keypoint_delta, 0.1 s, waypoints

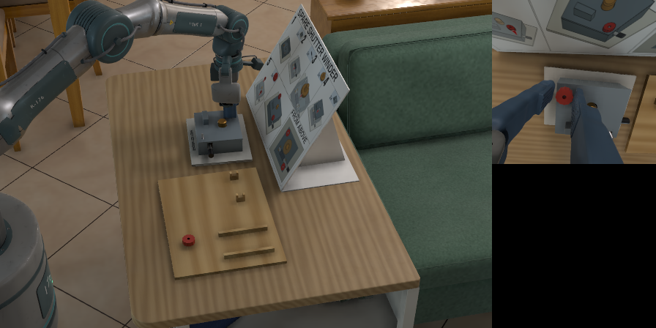R -59 1174 1726, 0 100 -1, -6 -1 -100, 34. Base. Camera 1239, -1 61 79, 100 2 0

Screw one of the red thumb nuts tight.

R495499505507500463496500534 B500501500
